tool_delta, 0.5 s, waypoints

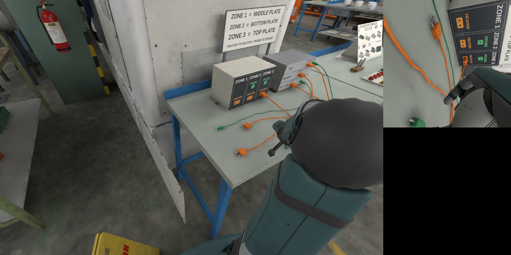R 405 524 517, 63 76 16, -16 -7 98, 27, tips 15 17 124, 15 76 125, 6 44 74. Base. Head -15 42. Camera 575, 0 67 74, 100 0 0

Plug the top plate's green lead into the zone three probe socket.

R510476495500489486500t500499500i500500500m500499500 B500500500 E501499
